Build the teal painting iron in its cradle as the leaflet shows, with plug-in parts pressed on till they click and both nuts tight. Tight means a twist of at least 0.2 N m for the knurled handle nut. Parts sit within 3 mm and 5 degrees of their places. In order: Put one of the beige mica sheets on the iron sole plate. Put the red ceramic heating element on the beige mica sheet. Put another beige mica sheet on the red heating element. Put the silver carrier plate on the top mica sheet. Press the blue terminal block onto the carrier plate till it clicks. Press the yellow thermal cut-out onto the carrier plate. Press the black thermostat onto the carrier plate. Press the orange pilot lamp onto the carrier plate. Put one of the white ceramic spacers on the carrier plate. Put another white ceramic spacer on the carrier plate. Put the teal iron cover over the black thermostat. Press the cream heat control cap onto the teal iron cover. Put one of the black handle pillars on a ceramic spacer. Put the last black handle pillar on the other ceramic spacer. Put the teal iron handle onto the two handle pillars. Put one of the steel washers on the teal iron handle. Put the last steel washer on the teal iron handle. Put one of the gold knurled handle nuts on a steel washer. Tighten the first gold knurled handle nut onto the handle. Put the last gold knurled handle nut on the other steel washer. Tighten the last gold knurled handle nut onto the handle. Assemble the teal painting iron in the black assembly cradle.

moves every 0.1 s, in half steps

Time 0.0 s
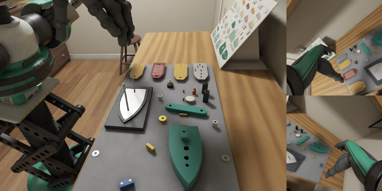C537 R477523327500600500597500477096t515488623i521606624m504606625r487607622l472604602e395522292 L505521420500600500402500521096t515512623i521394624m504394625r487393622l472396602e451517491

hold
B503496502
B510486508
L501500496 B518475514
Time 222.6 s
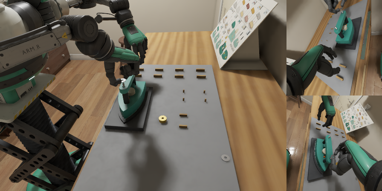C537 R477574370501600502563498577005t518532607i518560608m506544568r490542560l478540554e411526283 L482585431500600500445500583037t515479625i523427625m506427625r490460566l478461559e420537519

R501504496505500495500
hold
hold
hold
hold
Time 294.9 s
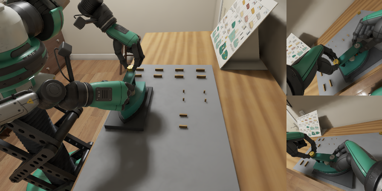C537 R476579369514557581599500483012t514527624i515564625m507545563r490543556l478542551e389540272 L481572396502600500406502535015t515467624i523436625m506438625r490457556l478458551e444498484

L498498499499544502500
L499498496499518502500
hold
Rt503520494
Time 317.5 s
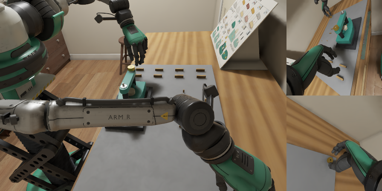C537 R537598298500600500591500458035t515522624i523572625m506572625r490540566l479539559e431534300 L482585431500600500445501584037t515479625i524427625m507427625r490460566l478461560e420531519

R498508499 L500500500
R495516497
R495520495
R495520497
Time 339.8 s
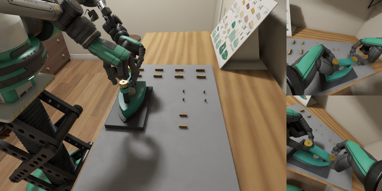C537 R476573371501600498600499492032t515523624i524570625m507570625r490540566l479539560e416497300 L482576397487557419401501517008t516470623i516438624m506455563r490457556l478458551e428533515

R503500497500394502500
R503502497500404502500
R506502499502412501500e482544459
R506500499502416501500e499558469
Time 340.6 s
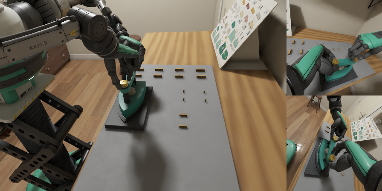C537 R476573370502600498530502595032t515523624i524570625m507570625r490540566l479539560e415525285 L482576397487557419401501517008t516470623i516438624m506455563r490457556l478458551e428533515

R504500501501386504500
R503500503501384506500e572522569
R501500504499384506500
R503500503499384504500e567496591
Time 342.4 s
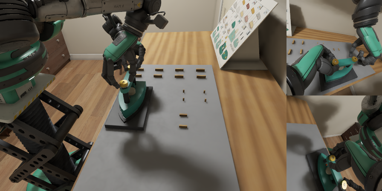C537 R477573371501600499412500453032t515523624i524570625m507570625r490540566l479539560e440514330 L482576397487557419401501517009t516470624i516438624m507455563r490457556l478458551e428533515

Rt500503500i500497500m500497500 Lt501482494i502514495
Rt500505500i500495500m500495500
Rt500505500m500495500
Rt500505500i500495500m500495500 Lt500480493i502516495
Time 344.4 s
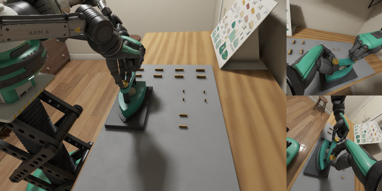C537 R477573370501600499539501592016t515532624i524563625m506563625r490541557l479540552e413508291 L482576397487557419401501517008t517470624i517438624m507455563r490457556l478458551e428533515

R500502500501592498500e452394538
R500502500500582498500 Lt500483494i501515495
R502502500500570498500r500502499l500501499
R501502498500562498500e469406600 Lt500481494
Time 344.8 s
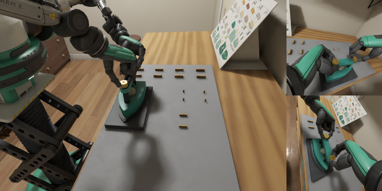C537 R476573371501600500581500558016t515531624i524563625m506562625r490542556l478541551e405486303 L482576397487557419401501517008t517470624i516438624m507455563r490457556l478458551e428533515

R501502498500560498500e478434586
R501502498500564498500e490462562
R501502498500574498500e509486537
R501502498500582498500e528506520
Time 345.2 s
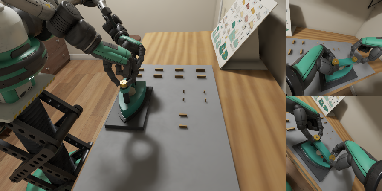C537 R476573371501600499599499514016t516532624i524563625m506562625r490543556l478542551e403477316 L482576397487557419402501517008t517470624i516438624m507455563r490457556l478458551e428533515

R502502500502594500500e549522515 Lt501483494
R502502500502606500500e570538518
R502502500502614500500e586552524
R502502500502616500500t499511497e584552539
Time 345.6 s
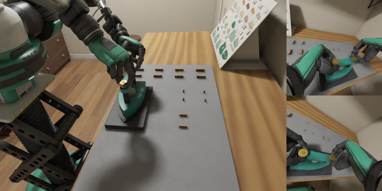C537 R477573371502600499581498442016t516531624i524563625m506562625r490543556l478542551e415484319 L482576397487557419401501517009t517470624i516438624m507455563r490457556l478458551e428533515

R502502501500614500500e582562542 Lt501482494
R500502502500614500500e571562547
R500502500502616500500
R500502500502614500500e534526562
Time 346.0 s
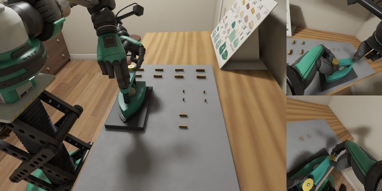C537 R477573371502600499512499401016t514531624i524563625m506562625r490543556l478542551e429495329 L482576397487557419402501517009t517470624i516438624m507455563r490457556l478458551e428533515

R500502502502608501500
R502502501502598501500e522524538
R502502500500582502500e507506537
R502502500500546500500e497490532
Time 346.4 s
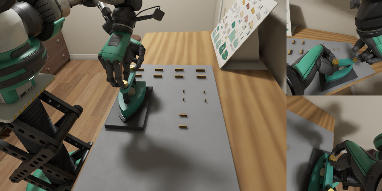C537 R477573371501600498449499414016t514531624i524562625m506562625r490543556l478542551e433498338 L482576397487557419401501517009t517470624i516438624m507455563r490457556l478458551e428533515

R502500501t502512496
R500500500502502500500
Lt500481494i502516495
hold
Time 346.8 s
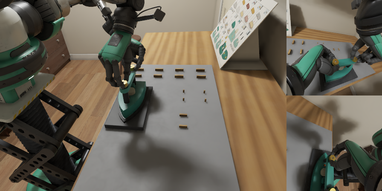C537 R477573371501600499447500415016t514531624i524563625m506562625r490543556l478542551e433497340 L482576397487557419401501517009t517470624i517438624m507455563r490457556l478458551e428533515

Rt501508498i499495499m500497499
Rt500502500i500499500m500499500
Rt500499500i500501500m500501500 Lt500482494i501514495
Rt500498500i500501500m500501500
R502502501t500498500i500502500m500502500
Rt500498500i500502500m500503500
Rt500495500i500506500m500507500r500499502l500499501
Rr500497503l501497503
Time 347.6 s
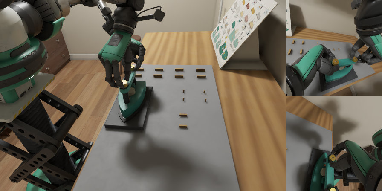C537 R477574371501600499447500415024t514527624i524567626m506567625r490543556l478541551e433497340 L482576397487557419401501517009t517470624i517438624m507455563r490457556l478458551e428533515

Rt501496500r500499505l501498505
Rr500499503
R502500500498486500500r500500502
R502500500498446500500r500500502l500501503
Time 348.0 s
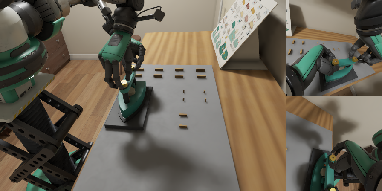C537 R477574371501600498450499413032t515523624i524571626m506571625r490541561l479539556e433497340 L482576397487557419401501517009t517471624i517438624m507455563r490457556l478458551e428533515

R500498500499406502500r500500502e474468479
R500498498499388502500r500500502l500500503
R500498498498386500500r500500502e474480436
R500500498498388500500r500500502e482504410
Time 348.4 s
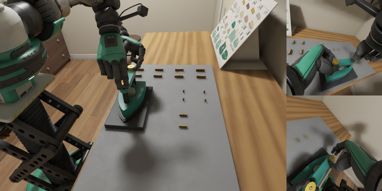C537 R477573371501600498521498402032t515523624i524571626m506571625r490541563l478540559e428491332 L482576397487557419401501517009t516470624i517438624m507455563r490457556l478458551e428533515

R501500498499388502500r500500502 Lt501481494i502515495
R501502498499386502500
R502500500500386502500r500499501
R500500498500386502500e450522395 Lt500480493i501516494
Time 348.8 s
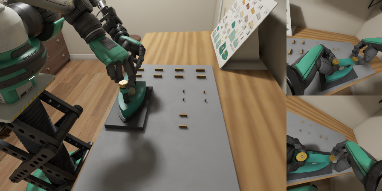C537 R476573371501600498586499449032t515523624i524571626m506571625r490541565l478539559e421494312 L482576397487557419401501517009t517470624i518438624m507455563r490457556l478458551e428533515

R501500498500388502500
R501500498500390502500e449542407 Lt500479493i501517494
R503502497500394502500
R503502497500402502500e465544441
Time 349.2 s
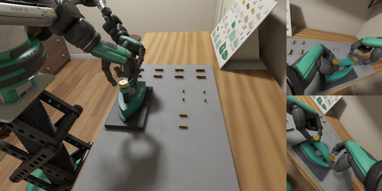C537 R476573371501600498596500526032t515523624i524571626m506571625r490540566l478539559e412502293 L482576397487557419401501517009t517470624i517438624m507455563r490457556l478458551e428533515

R505502497502410501500
R506500499502414501500 Lt500481493i501516494
R506500499500414502500e513584470
R504500499501414504500e532602480
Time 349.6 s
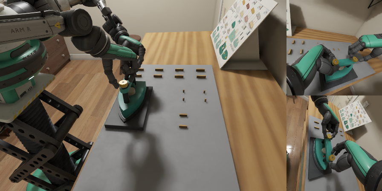C537 R476573371502600498562500579032t515523624i524571626m506571625r490540566l478539559e410513286 L482576397487557419401501517009t516470624i516438624m507455563r490457556l478458551e428533515

R503504497501404504500e546602503
R504500499501394504500
R504500501501388504500 Lt501479493
R503500503499384504500
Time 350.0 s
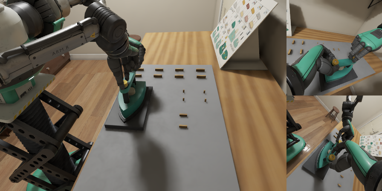C537 R477573370502600498494502600032t515523624i524571626m506571625r490540566l478539559e421529289 L482576397487557419401501517009t516471623i516438624m507455563r490457556l478458551e428533515

R503502503499384504500e575514581
R503502503497384505500e569498590
R503500503497386505500e562488596
R501500504497386503500
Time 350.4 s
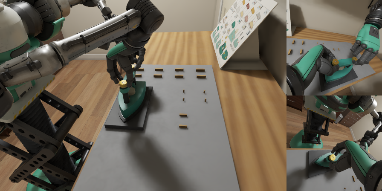C537 R477573370502600499429502570032t515523624i524571626m506571625r490540566l478539559e435530306 L482576397487557419401501517009t516471623i516438624m507455563r490457556l478458551e428533515

R501500504497386503500e541474593
R501502504497384503500e528446590
R501500504495386503500e513422585
R500502502494390501500e501420572
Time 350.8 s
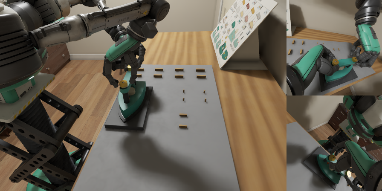C537 R477574371501600500401501485032t515523624i524571626m506571625r490540566l478539559e440521324 L482576397487557419402501517009t516471623i516438624m507455563r490457556l478458551e428533515

R502500500496424501500e495444548
R502500500496466501500
hold
Li502517494
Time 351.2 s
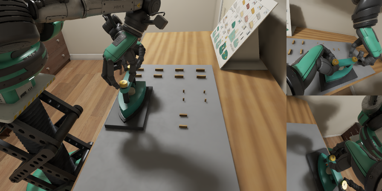C537 R477573371501600498412500452032t515523624i524571626m506571625r490540566l478539559e440514330 L482576397487557419401501517009t516471623i516438624m507455563r490457556l478458551e428533515

hold
hold
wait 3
R501502498
hold
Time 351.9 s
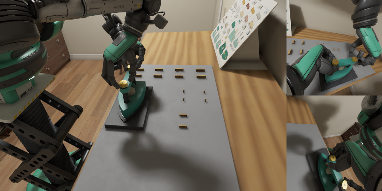C537 R477574371501600498412500453032t515523624i524571626m506571625r490540566l478539559e440514330 L482575397487557419401501517009t516471623i516438624m507455563r490457556l478458551e428533515

hold
hold
Rt500502501i500496500m500497500
R500502500t500504501i500494500m500495500
Rt500504500i500494500m500495500
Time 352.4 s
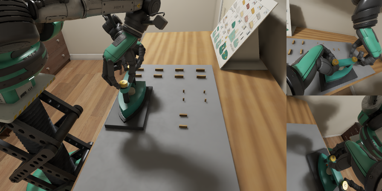C537 R477574370501600498412500453026t515525625i524566626m506567625r490540566l478539559e440514329 L482575397487557419401501517009t516471623i516438624m507455563r490457556l478458551e428533515

Rt500506500i500494500m500495500
Rt500506500i500494500m500495500
R502500500500506500500t500505500i500494500m500495500
R502500500502544500500t500500499i500493500m500497500
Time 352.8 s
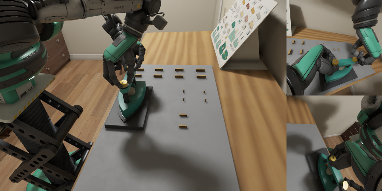C537 R477574371501600498410500457018t515529625i524561626m506563626r490540566l478539559e440514329 L482575397487557419401501517009t516471623i516438624m507455563r490457556l478458551e428533515

R502500500502588500500t500505499i499497499m500498499e492506467
R504500499502610500500t501511497i498496498m500495498r500500499l501500499
R504500499502614500500t502517495i498495497m500493496r500500497l501500497e476498436
R502500500504614499500t503516495i498493497m500491496
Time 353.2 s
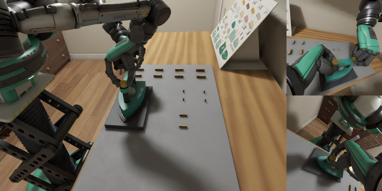C537 R477574370501600498405501532016t514531624i524560626m506564626r490540564l479539557e438515320 L482575397487557419401502517009t516471623i516438624m507455563r490457556l478458551e428533515

R501500498503614497500i499492497r500500497e459516401
R501500498503614497500t502514496r500500497l500500498
R501500498503616497500l500500498
R501498498501616498500r500500497l500501498
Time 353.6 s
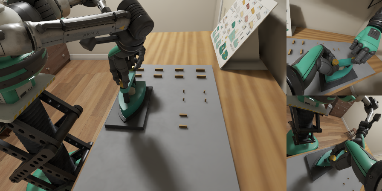C537 R476574370501600498459502591015t514531624i525560625m506564626r490540561l479540555e428517301 L482575397487557419401502517009t516471623i516438624m507455563r490457556l478458551e428533515

R501500496501616498500e426472432
R503500495503616497500t503514496m499490496r500501497l500501498
R503500495503612497500e427434472
R501502498503602497500
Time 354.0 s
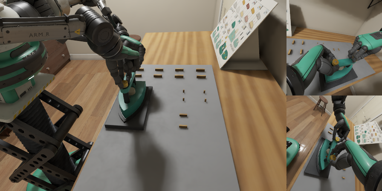C537 R476574370500600499538501593015t515533624i525561626m505564626r490541558l479541553e413508290 L482575397487557419401502517009t516471623i516438624m507455563r490457556l478458551e428533515

R501502498501592498500t502512496i497491497r500501499l500501498 Lt501480494i502516495
R501502498500584498500e458378572
R501502498499572496500
R503500495499564496500i498490497r499501499e469400602
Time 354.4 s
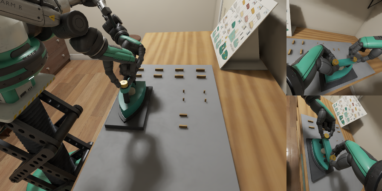C537 R476574371501600500581499558015t515532624i524561626m505563625r490541557l478542551e405486303 L482575397487557419402502517009t516471624i516438624m507455563r490457556l478458551e428533515

R502500493498560499500e482440577 Lt501482494i502514495
R502502493498564500500e495466555 Lt501484495i502513496
R501502496500574498500e510488533
R501502496500584498500e529508518
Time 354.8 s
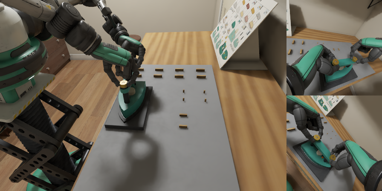C537 R476574371501600500599499513015t516532624i525561626m505563625r490542556l478542551e403477315 L482576397487557419402501517009t517471624i516438624m507455563r490457556l478458551e428533515

R501502496500596498500e553526514
R501502498498608499500e575542519
R501502498498614499500e580542540
R501502498500614500500e575542554 Lt500482494i502514495
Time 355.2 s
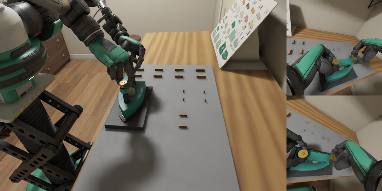C537 R477574371502600499580498440015t517531624i525560626m505562625r490542556l478542551e416484319 L482576397487557419402501517009t517471624i517438624m507455563r490457556l478458551e428533515

R500500498500614500500e567542556
R500500498500614500500t499514496m501493497r500501499
R500502500500614500500 Lt499480493i501516494
R500500500500614500500 Lt499478492i501517493
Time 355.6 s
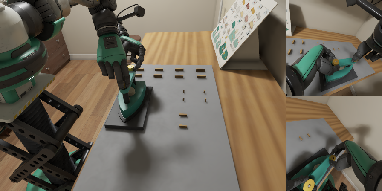C537 R477574371502600499510499400015t516531624i525560626m506562625r490543556l478542551e428492331 L482576397487557419401501517009t517471624i517439624m507455563r490457556l478458551e428533515

R500500500502612500500e532532546
R500500500502610500500e522524540 Lt500478492
R500500500500576500500e510510531 Lt501477492i502518493
R500500502500532500500
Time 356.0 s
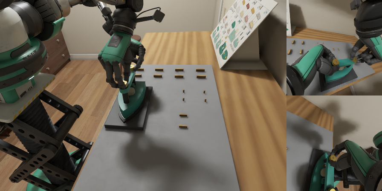C537 R477574370501600498448499415015t515531624i525560625m506562625r490543556l478542551e433497340 L482576397486557419402501517009t516471624i516439623m507455563r490457556l478458551e428533515

hold
Lt501478492i503517494
Rt501512497i498493498m500494498 Lt501479493i503516495
Rt501505499i499497499m500497499
Rt500499500i500501500m500501500
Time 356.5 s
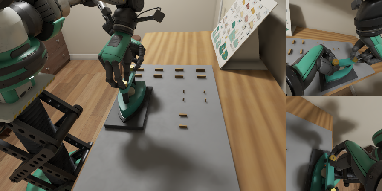C537 R477574371501600498447499415017t515530624i525561626m506563626r490543556l478542551e433497340 L482576397487557419401501517009t517471624i518439624m507455563r490457556l478458551e428533515

hold
Rt500498500i500502500m500502500 Lt499480493i500515494
Rt500498500i500502500m500502500 Lt499480494
R502500500500500500500t500495500i500504500m500504500r500500501 Lt500481494i501514495
Rt500494500i500510499m500506500r500499502l500499501
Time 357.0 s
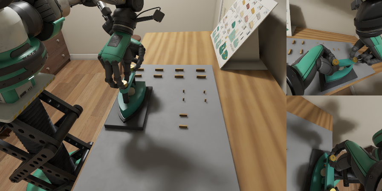C537 R476574371501600498448499415023t515527624i525564626m506566626r490543556l478542551e433497340 L482576397487557419401501517009t516471624i516439624m507455563r490457556l478458551e428533515

Rt500496500i499508500r500498506l501498505
Ri499505500r500499504l500498504 Lt500480494i501515495
R502502500500496500500i499500500r500499507l501499506 Lt500479493i501516494
R502500500500464500500
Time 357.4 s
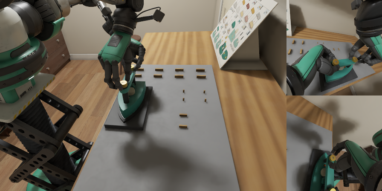C537 R476574371501600498448499414033t515523624i524571626m506571626r490541561l478540556e433497340 L482576397487557419401501517009t517471624i516439624m507455563r490457556l478458551e428533515

R502500500499420502500r500499504l501500504e478472487
R500498498499394502500r500500502l500500502
R500498498499386502500e474476445
R500498498498386500500e484500415
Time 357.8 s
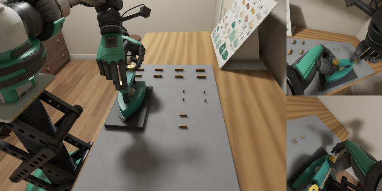C537 R476574371501600499513499401032t515523624i524571625m506571626r490540566l479539559e428492333 L482576397487557419402501517009t517471624i516439624m507455563r490457556l478458551e428533515

R501500498498386500500
R501502498498386500500
R502502500499386502500 Lt500480493i502515495
R502500500499388502500
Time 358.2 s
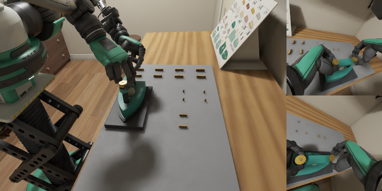C537 R476574371501600498582498443032t515523624i524571625m506571626r490540566l478539559e422493314 L482576397487557419402501517009t517471624i516439624m507455563r490457556l478458551e428533515

R501500498500388502500e446528396
R501502498500388502500
R501502498500390502500e450546413
R503500497500400502500
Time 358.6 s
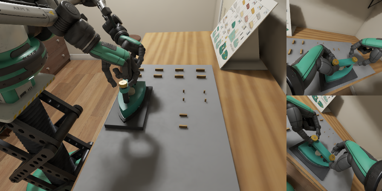C537 R476574371501600498598499520032t515523624i524571625m506571626r490540566l478539559e412500294 L482576397487557419401501517009t517471624i516439624m507455563r490457556l478458551e428533515

R505500497502410501500
R506502499502416501500
R506500499500418502500e506566472
R504500499501418504500e522584480
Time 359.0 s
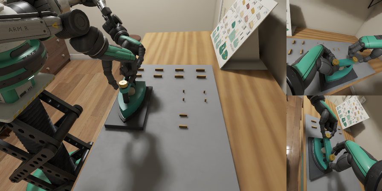C537 R476573370502600498568500573032t515523624i524571625m506571626r490540566l478539559e410511286 L482576397487557419401501517009t517471624i516439624m507455563r490457556l478458551e428533515

R504502499501412504500e535602491
R504502499501400504500
R504502499499390504500
R504500501499386504500
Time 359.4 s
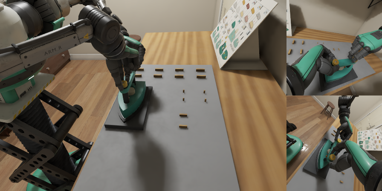C537 R476574370502600498505502600032t515523624i524571625m506571626r490540566l478539559e419527288 L482576397487557419401501517009t517471624i516439624m507455563r490457556l478458551e428533515

R505500503499386504500
R503502503499386504500
R503502503499384504500e562496588
R502500501499384502500
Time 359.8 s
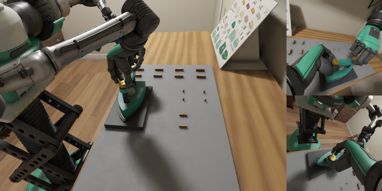C537 R477574370502600499430502572032t515523624i524571625m506571626r490540566l478539559e433531303 L482576397487557419401501517009t517471624i516439624m507455563r490457556l478458551e428533515

R502500501497386503500e547482593
R501502504495386503500e537462594
R501502504494386501500e523438587
R501502504496386501500e509424578
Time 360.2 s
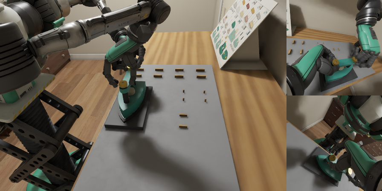C537 R477574371501600500400501498032t515523624i524571625m506571626r490540566l478539559e440524321 L482576397487557419401501517009t517471624i516439624m507455563r490457556l478458551e428533515

R502500500496398501500e501430562
R501500498496440501500
R502500500496480501500
hold
